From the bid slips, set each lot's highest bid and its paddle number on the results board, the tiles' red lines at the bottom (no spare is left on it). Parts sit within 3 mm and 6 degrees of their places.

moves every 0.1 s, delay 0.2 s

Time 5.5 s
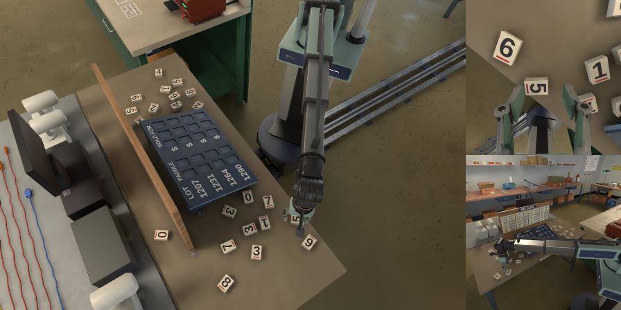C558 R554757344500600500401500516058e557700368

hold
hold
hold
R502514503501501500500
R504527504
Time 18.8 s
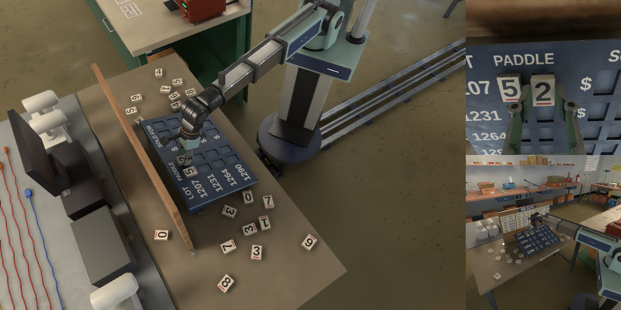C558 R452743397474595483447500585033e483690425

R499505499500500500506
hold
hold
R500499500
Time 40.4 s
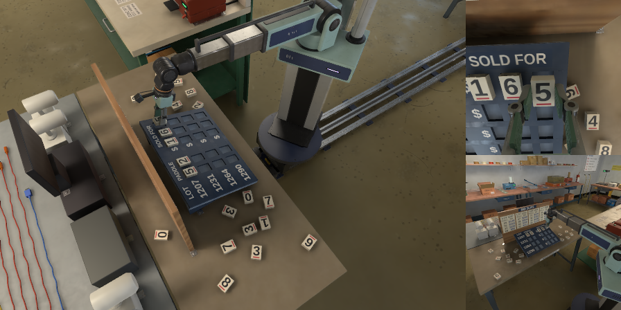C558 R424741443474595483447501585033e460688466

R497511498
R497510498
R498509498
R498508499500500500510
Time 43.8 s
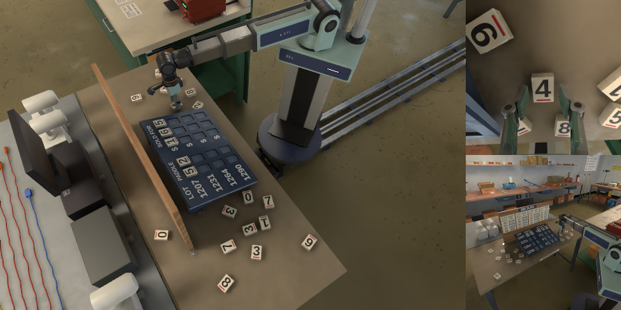C558 R432767486500600500449500586046e455708495

R500500500500500500460
R500500500500500500460
R500500500500500500460
R500500500500500500460
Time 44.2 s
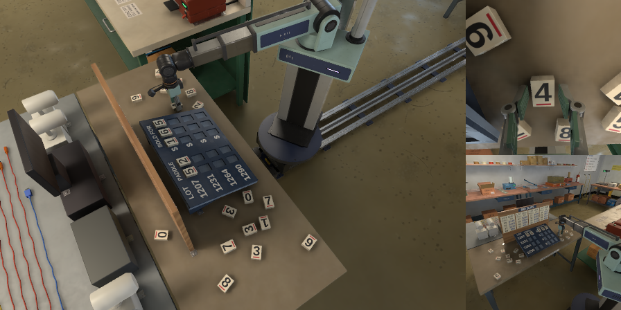C558 R432769486500600501449500586046e455710495

R500500500500500500467
hold
R500498500
R500492500
R501483498
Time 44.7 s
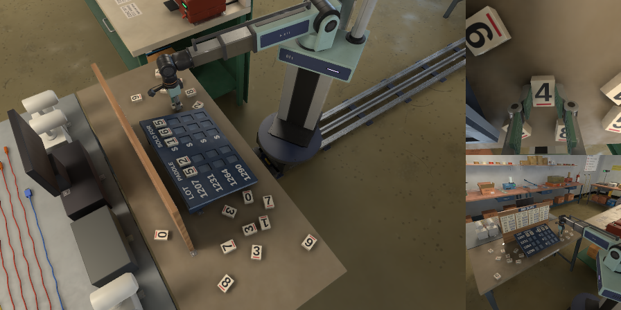C558 R432769486500600501449500586033e455710495

R506469488499500501500
R511458477
R518453463498500503500
R522455454498500504500
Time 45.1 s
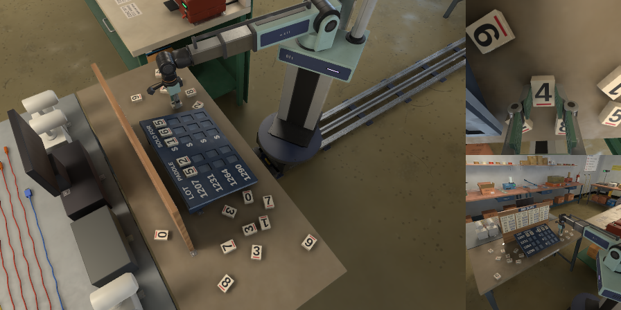C558 R432763485500600500449500586033e456702492

R526460446497499505500
R527463442496499505500
R528467440496499505500
R529471439496500505500
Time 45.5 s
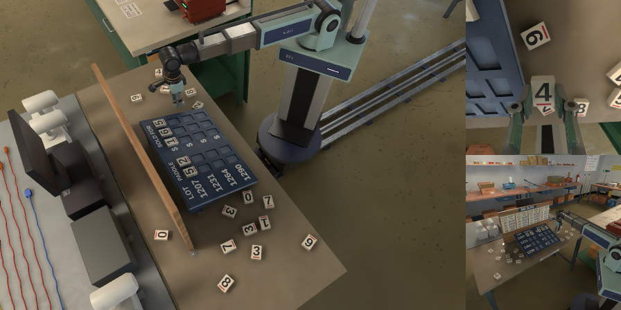C558 R440748469495600498449499586033e466690480

R530476437496500505500
R530481435496500505500
R531487434496499505500
R531492434496499505500
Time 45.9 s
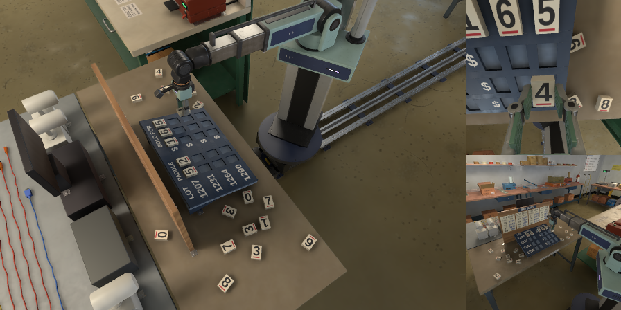C558 R448739451490599494448500586033e474684468

R531499434496499506500
R531504434496500506500
R531510433496500505500
R531514434496500505500
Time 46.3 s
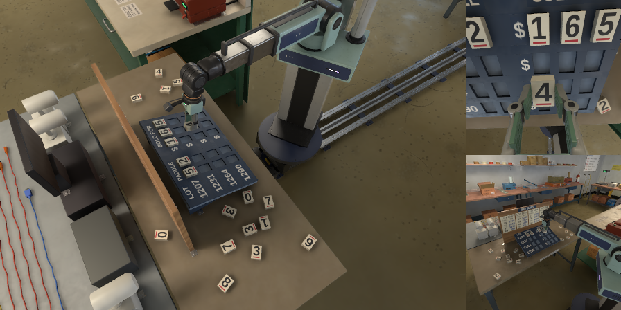C558 R458736429484598490448500585033e486682451

R529517436496499505500
R526520441496499505500
R518520455497499504500
R511517469
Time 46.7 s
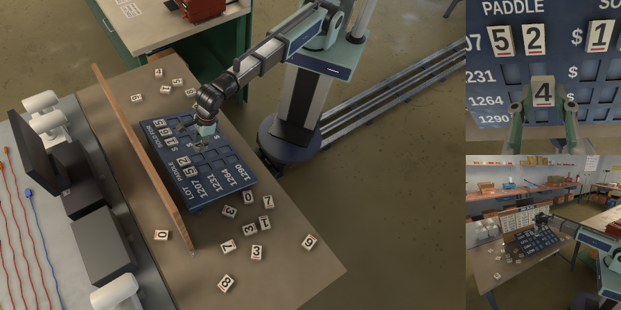C558 R469741405477596486447500585033e499688430

R505511484499500502500
hold
R500502498
hold
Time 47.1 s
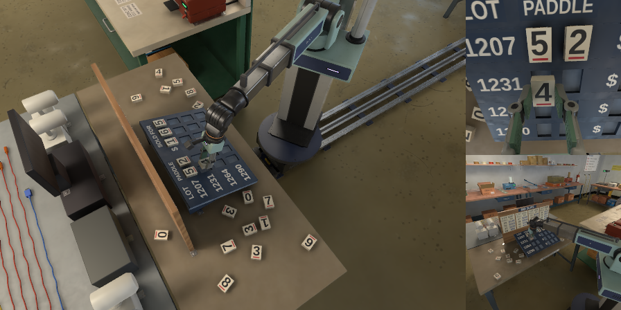C558 R473746395474595484447500585033e502692424

hold
hold
R499504500500499499500
R497508499
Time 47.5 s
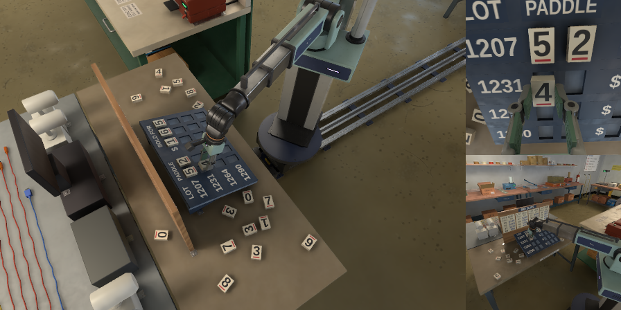C558 R473746394473595484447500585033e503693424

R497511498
R497510498
R498509499
R498508499500500500510
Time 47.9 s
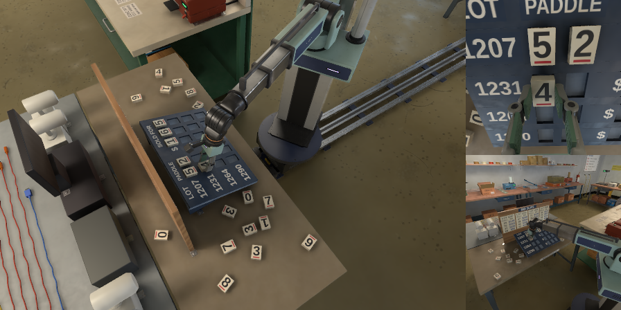C558 R472749394474595484447500585033e501694423

R498506499500500500506
hold
hold
R500499500
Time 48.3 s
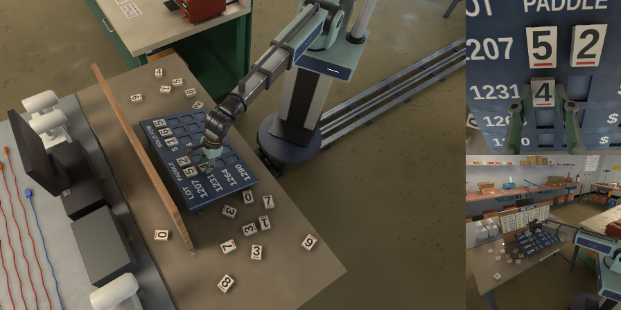C558 R471751393474595484447500585039e501697423

R502493501
R505486499
R510480487501500499500
R514478472501501498507
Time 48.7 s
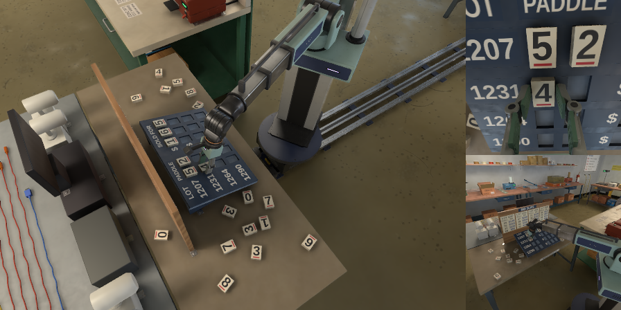C558 R471750393474595484447500585039e501696423

R517481454502501497500
R519485442502502495500
R519491435503503494500
R519497432504503493500
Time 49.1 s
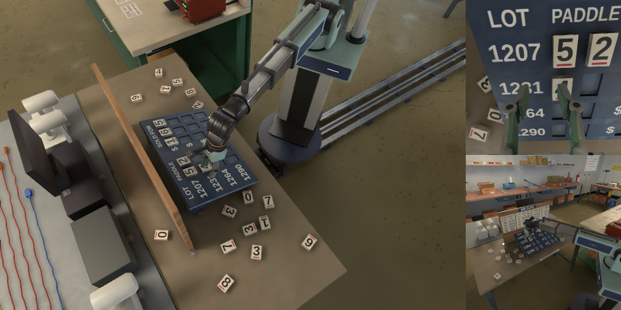C558 R476743384476596485447500585046e503690415

R519502432504503492500
R519505432504503492500
R520510432504503492500
R519514433504503493500
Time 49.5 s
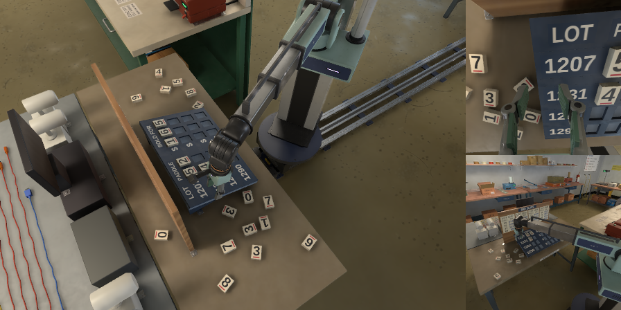C558 R482742361484598490450501587046e504687392

R519519434504503493500
R518524437503503493500
R517530442503503493500
R514534451503503493500
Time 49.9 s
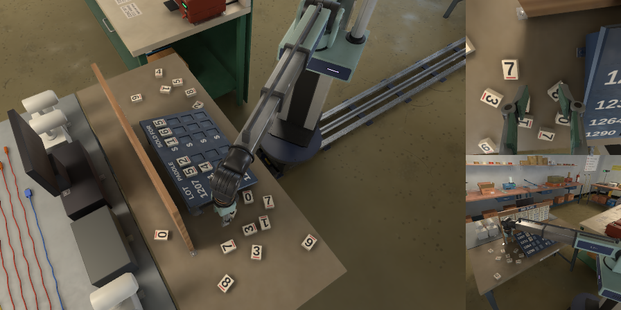C558 R488747339492600495454500589046e504690367

R510533466503503494500
R506527481502502496500
R502516492
R501508498
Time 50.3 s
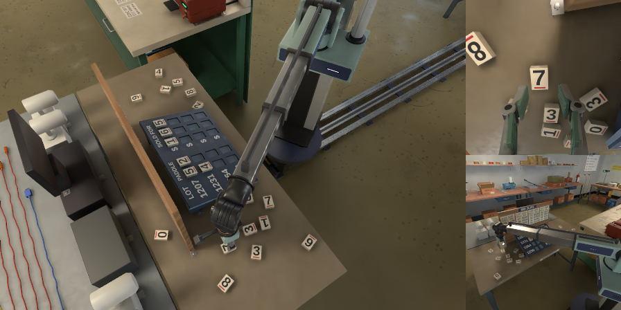C558 R493758324499600499457500590046e504699348

hold
hold
hold
R500510500
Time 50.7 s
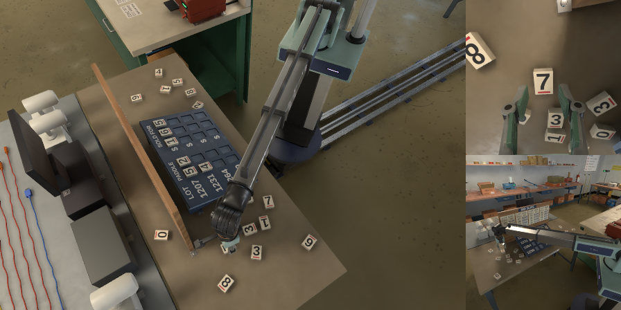C558 R493761322500600500457500590046e503703346

R500519501501500500500
R500524501
R500520500
R500513500
hold
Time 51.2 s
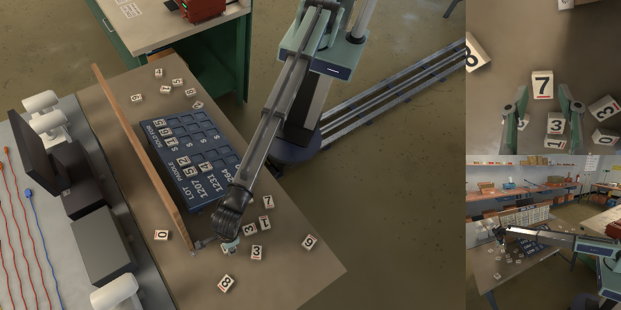C558 R493765323500600500457500590046e503707345

hold
R500501500500500500460
R500500500500500500460
R500500500500500500460
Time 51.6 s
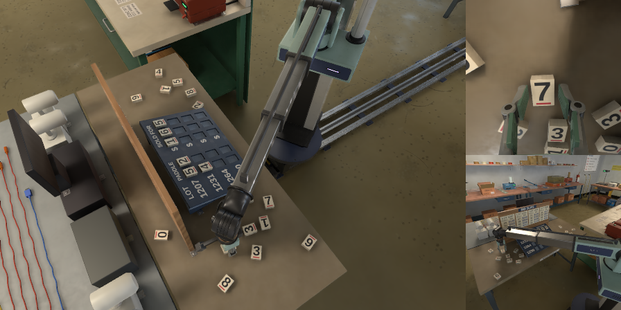C558 R493769323500600500457500590046e503710345

hold
R500500500500500500467
hold
R500499500
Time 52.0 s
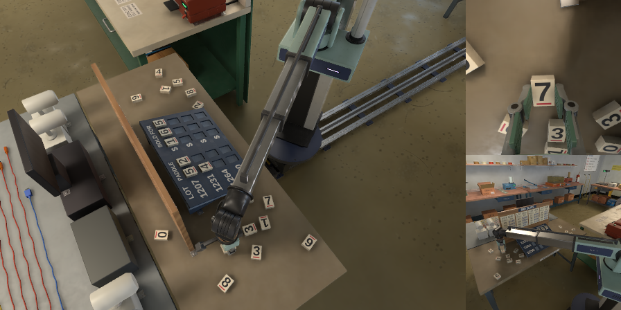C558 R493769323500600500457500590033e503710345

R500492500
R500482502
R497468512499500500500
R493456523499499501500
R488451537498499503500
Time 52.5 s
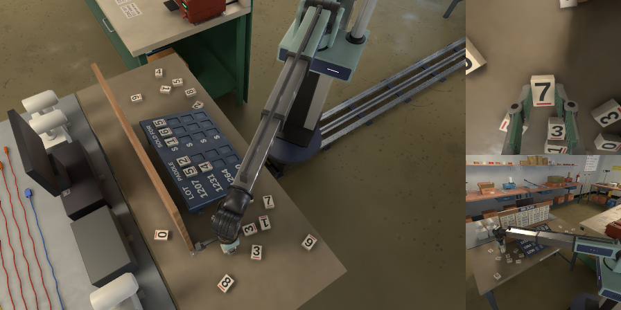C558 R493767323500600500457500590033e503708345

R484451548497498504500
R482457555497498505500
R481461559497497506500
R480466562497497507500
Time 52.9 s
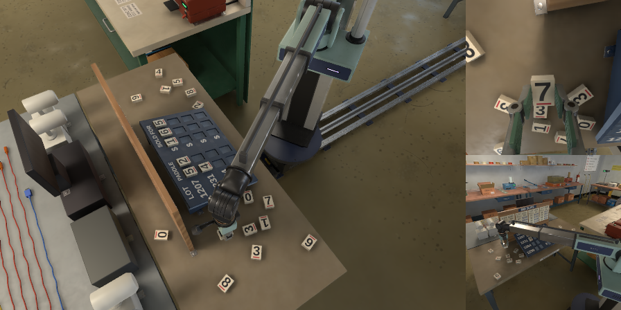C558 R490752333498600498456501590033e502695357

R480470564497497507500
R478477567497498507500
R478483569496498506500
R478492570496498506500
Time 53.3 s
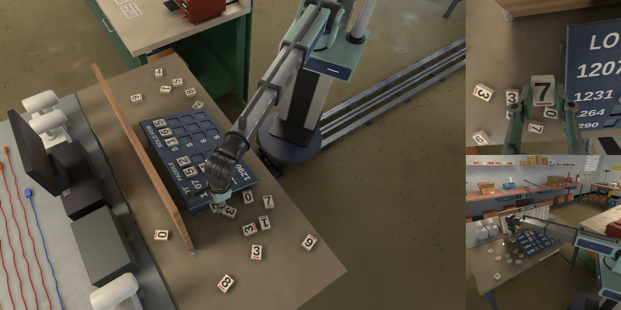C558 R484740353491599494453501588033e501685379

R478499570497497506500
R478507570497497507500
R477513569497497507500
R478518566497498507500
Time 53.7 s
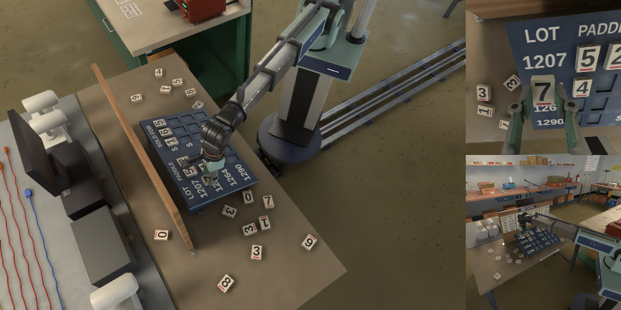C558 R475736379483598489450501587033e498683409

R479521560497498506500
R483521545498499505500
R487518528499499504500
R493512514
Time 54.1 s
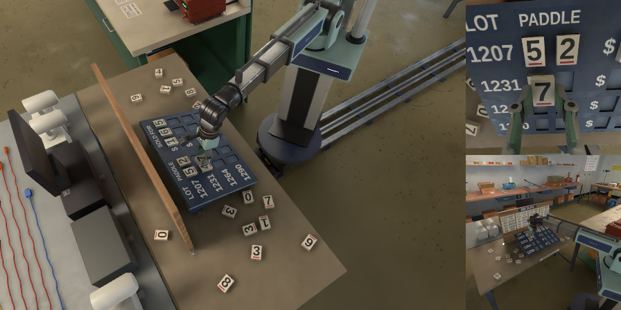C558 R469741398477596485448501585033e497688427

R496507505
hold
hold
R500500500
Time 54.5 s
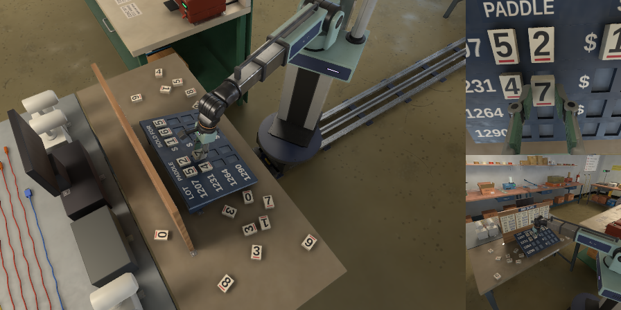C558 R466746406474595484447500585033e497692434

hold
R500502500
R498506499499499499500
R497510498
R497510498
R498510498
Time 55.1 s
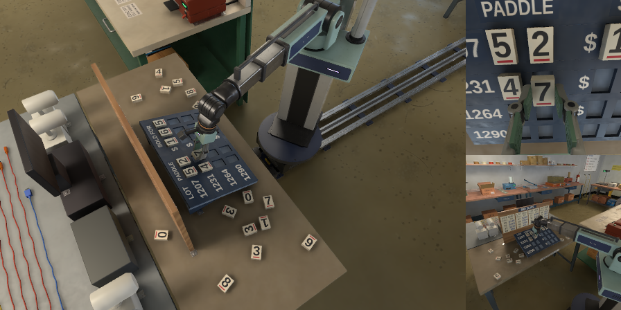C558 R465747406474595484447500585033e496693434

R498508499
R498507499500500500510
R499504499500500500506
hold
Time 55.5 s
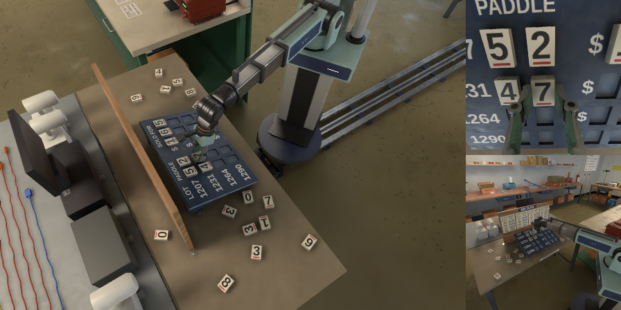C558 R464750405475595483447501585033e495696434

hold
R501496501
R503490503
R503485511500501500500
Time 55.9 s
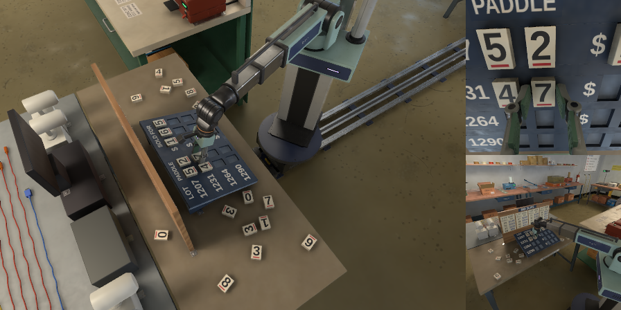C558 R464751405475595483447501585039e495696434

R502486523500502499500
R499490536500506497519
R496496547499511495500
R494501553499516494500
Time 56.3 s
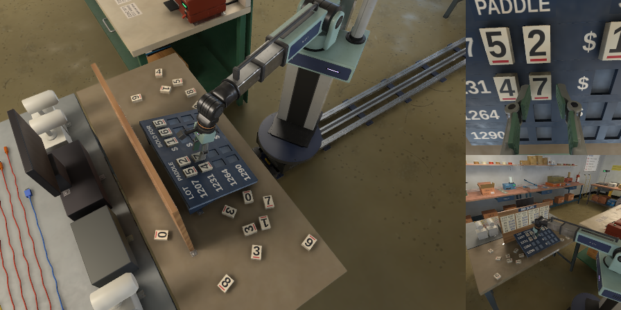C558 R465747408475595483447501585039e496693436

R493505556499520492500
R493507557499521492500
R492508557499522492500
R492509556500522492500
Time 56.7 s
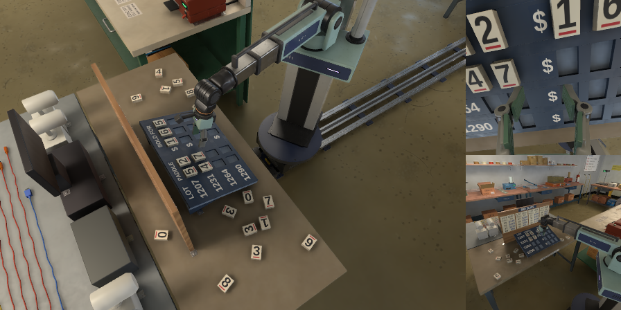C558 R464747424479597486461505592058e494692450

R492509556500522492500
R492509556501522492500
R492509557501522493500
R492510556502522493500
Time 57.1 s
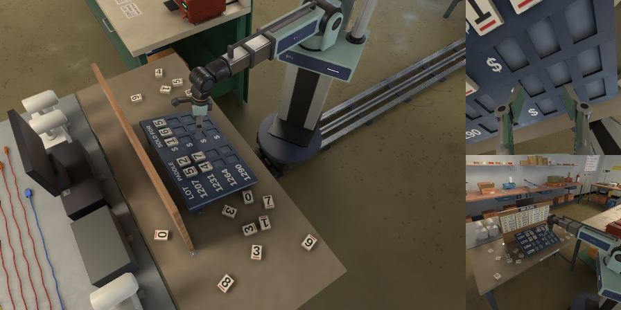C558 R461750443485598489486509599058e489694465

R492510556502522493500
R492511556502522493500
R492512556502522494500
R492514553503522494500
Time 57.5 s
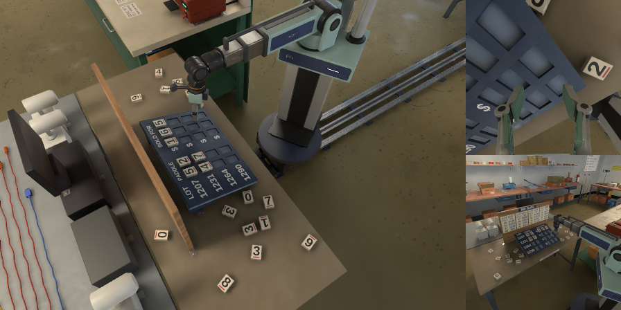C558 R458753464492599494516507598058e484697483

R493515548503521494500
R495515537503518495500
R497514525503514497500
R498511513502509498500
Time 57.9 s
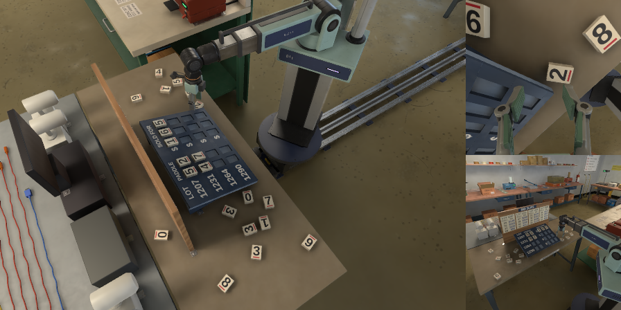C558 R456758482498600498540503592058e479700494

R499506506
hold
hold
hold
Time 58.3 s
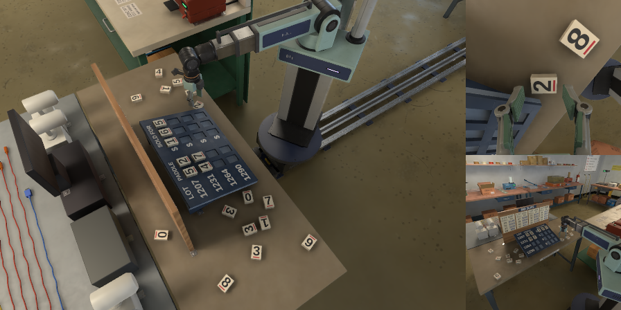C558 R455761486500600499549500587058e478703496

hold
R500510499500501500500
R501519499
R501524499
R500521500
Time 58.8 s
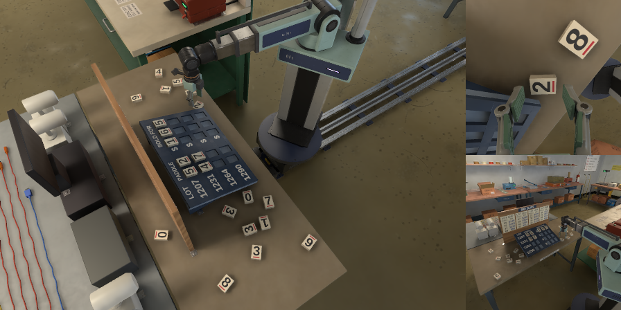C558 R455762487500600500549500587058e478703497

R500513500
R500506500
R500502500
R500501500501501500460
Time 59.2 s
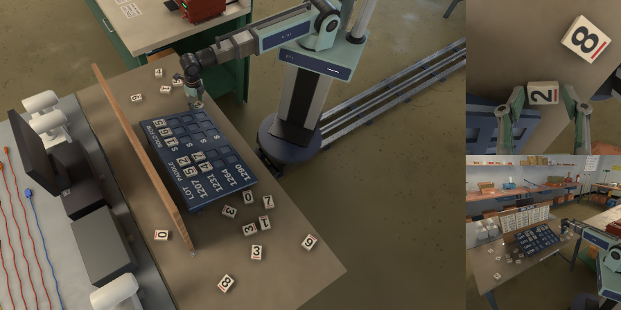C558 R455769486500600500550500587058e478709496

R500500500501501500460
R500500500500500500460
R500500500500500500460
R500500500500500500490
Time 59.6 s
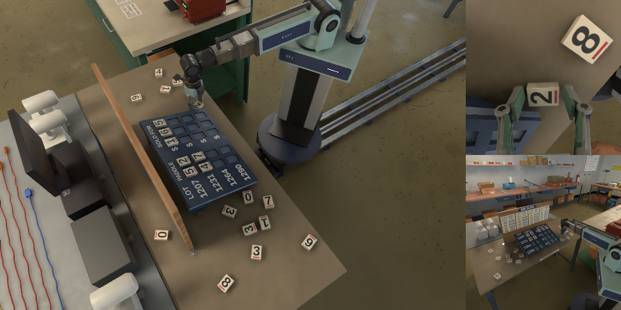C558 R455769486500600500551500586057e478709496

R500500500500500500490
R500499500500500500490
R500492500
R500483499
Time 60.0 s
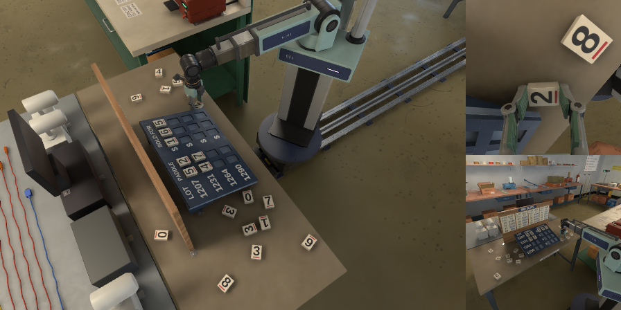C558 R455769486500600500551500586046e478709496

R500467495499501501500
R499453488499503502500
R499447476497507504500
R498448463496511506500
